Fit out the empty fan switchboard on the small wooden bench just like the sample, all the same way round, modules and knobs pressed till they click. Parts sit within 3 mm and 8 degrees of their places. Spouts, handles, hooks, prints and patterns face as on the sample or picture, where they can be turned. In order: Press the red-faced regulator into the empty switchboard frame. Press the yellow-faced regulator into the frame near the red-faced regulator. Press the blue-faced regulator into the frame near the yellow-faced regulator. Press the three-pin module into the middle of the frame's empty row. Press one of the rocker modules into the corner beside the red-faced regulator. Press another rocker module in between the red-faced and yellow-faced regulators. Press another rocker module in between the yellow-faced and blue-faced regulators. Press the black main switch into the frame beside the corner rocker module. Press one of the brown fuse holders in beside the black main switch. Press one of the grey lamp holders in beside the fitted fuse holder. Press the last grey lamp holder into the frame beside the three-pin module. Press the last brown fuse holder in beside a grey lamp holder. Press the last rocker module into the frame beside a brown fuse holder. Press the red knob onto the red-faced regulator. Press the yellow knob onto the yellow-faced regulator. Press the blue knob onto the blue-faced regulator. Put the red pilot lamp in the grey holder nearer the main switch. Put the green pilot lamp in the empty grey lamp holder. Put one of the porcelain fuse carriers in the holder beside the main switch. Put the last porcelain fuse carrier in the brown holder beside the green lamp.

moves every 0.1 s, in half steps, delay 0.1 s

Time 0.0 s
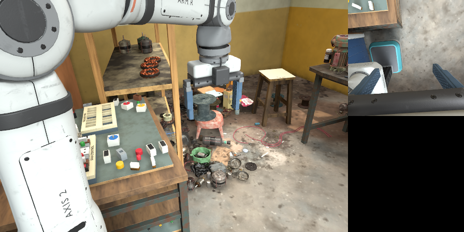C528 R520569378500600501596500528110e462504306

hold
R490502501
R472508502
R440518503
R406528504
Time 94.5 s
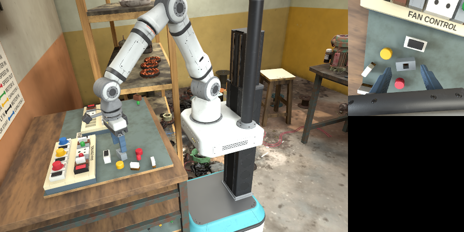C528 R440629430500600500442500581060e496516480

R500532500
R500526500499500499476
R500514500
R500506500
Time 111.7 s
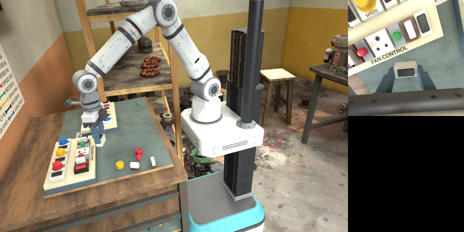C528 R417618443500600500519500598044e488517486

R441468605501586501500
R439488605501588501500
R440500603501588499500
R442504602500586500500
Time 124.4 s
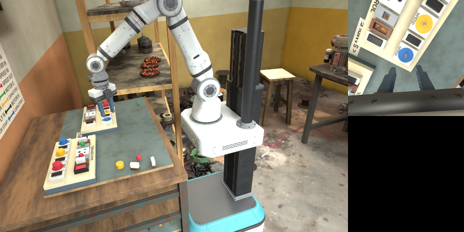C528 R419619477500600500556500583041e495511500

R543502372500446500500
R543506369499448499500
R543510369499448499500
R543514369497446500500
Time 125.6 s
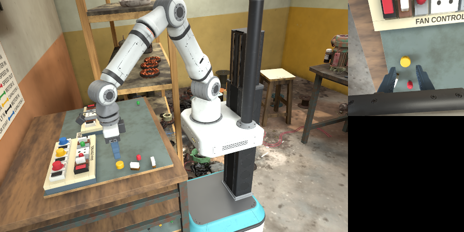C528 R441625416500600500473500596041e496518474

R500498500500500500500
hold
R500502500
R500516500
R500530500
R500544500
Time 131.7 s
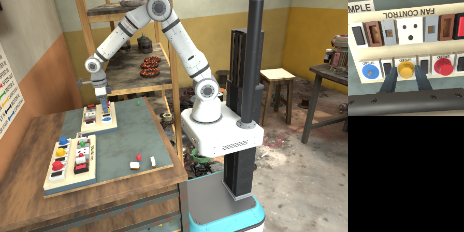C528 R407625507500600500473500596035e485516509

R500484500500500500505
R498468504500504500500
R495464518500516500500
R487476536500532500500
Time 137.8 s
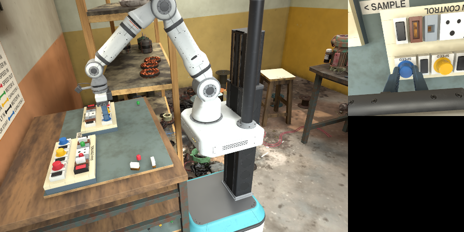C528 R413625488500600500473500596025e488514502

hold
hold
R500534500
R500538500
hold
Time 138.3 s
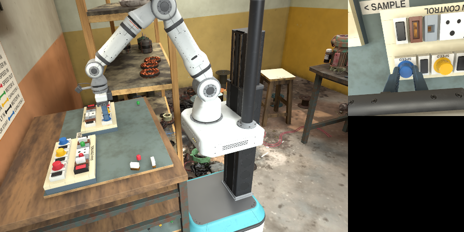C528 R413625488499600500473500596025e488514502

hold
R500520500
R500506500499500499510
R500502500
R500500500
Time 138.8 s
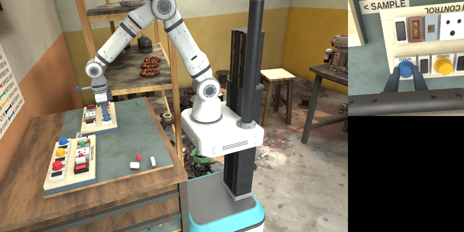C528 R413625488500600500473500596025e489514502

hold
hold
hold
R500482500
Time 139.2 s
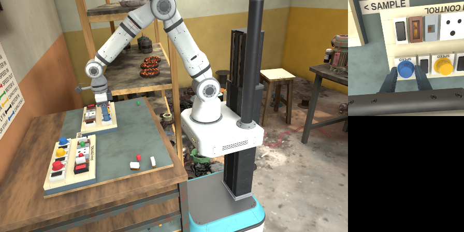C528 R413625488500600500473500596035e488514502

R502466496
R514456479
R527462459500500500495
R547476430
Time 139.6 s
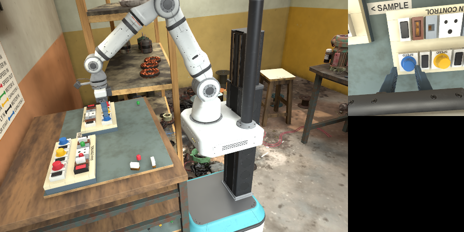C528 R415618483500600500473500596034e494512502

R564492407
R574500392
R576500387
R573500387500500500500
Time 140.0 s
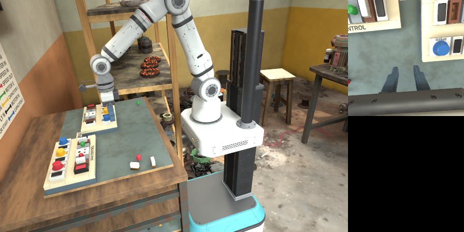C528 R430617462500600500473500596030e502510497

R575504386
R575512386
R576520387
R573530393
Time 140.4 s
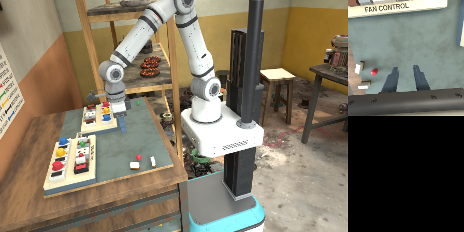C528 R446619439500600500473500596030e506510489

R565534402
R549530426
R530520453
R512510478
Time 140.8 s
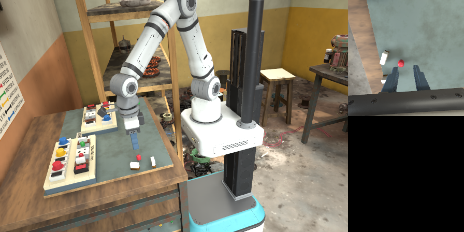C528 R457625424500600500473500596030e506512481

R503504492
hold
hold
R500512500
R500526500
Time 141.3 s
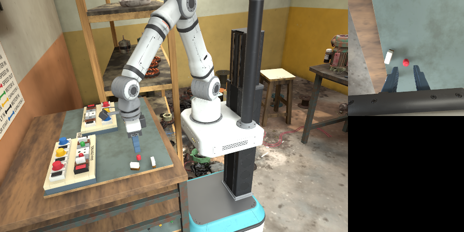C528 R457625422500600500473500596030e506512481

R500538500
R500540500
R501536501
R500526500500500500479
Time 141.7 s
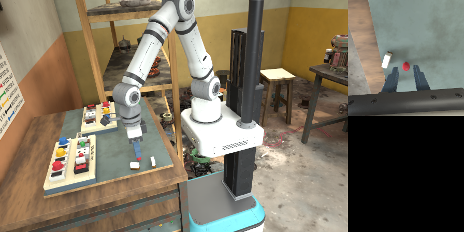C528 R457633422500600500473500596030e503514477

R500516500
hold
hold
R500500500
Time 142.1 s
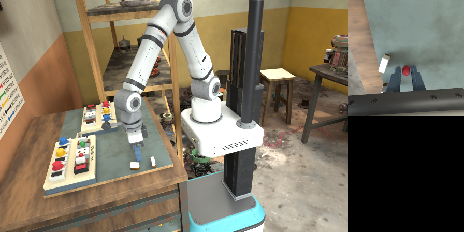C528 R457636422500600500473500596015e502515476

hold
R500500500500500500494
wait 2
R491482511
R479462527
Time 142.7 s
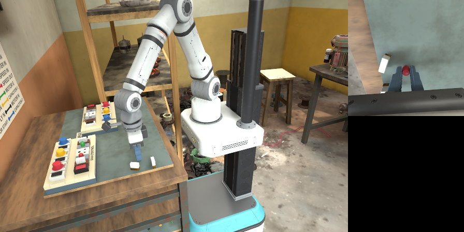C528 R457635423500600500473500596015e502515477

R461432552
R446416571
R435422586
R429444594
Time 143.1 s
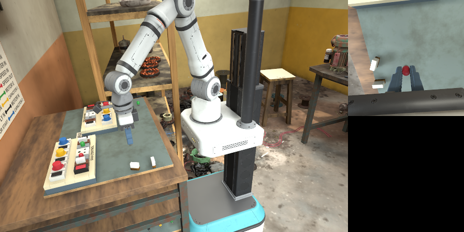C528 R446620437500600499473501596015e505510488

R426472594
R426492594
R428502596
R426502597
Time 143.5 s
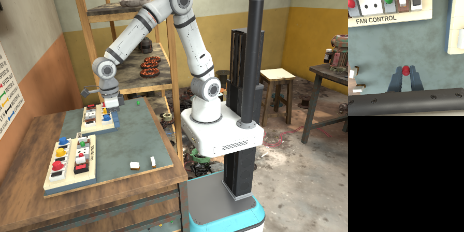C528 R431616456500600499473501596015e501510495

R428500596
R428500596
R426502594
R425502596
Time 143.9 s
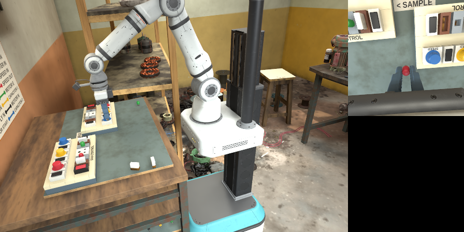C528 R415616476500600499473501596015e494512499

R426502594
R426500594
R426500594
R429502594
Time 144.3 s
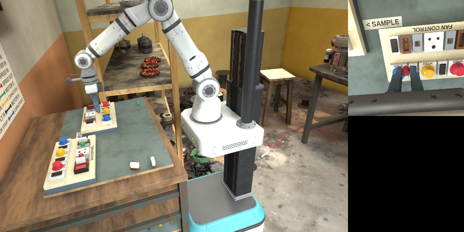C528 R400616496500600500473500596015e483517505

R431506590
R437510582
R452520560
R470526538
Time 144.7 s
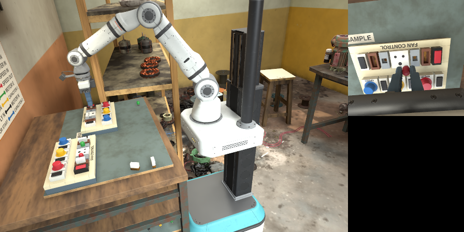C528 R387618512500600500473500596015e473523511

R486518518
hold
hold
hold
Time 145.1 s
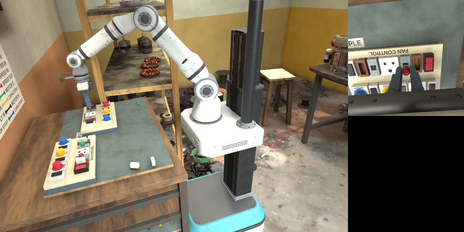C528 R385621515500600500473500596015e471525512

R500508500
R501514499
R501520499
R500522500
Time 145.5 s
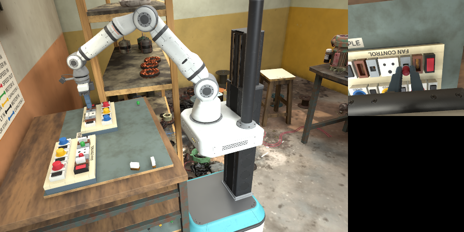C528 R385623514500600500473500596015e470525512

R500522500
R500522500
R500522500
R500522500
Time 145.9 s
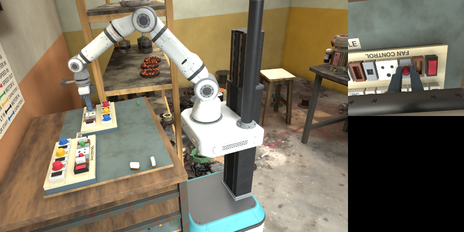C528 R385626514499600500473500596015e469526512

R500524500
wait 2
R500514500
R500504500499500499510
R500502500
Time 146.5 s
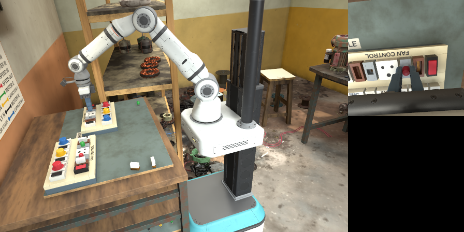C528 R385626515500600500473500596015e469526512

hold
hold
R500498500
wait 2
R500482500500500500505
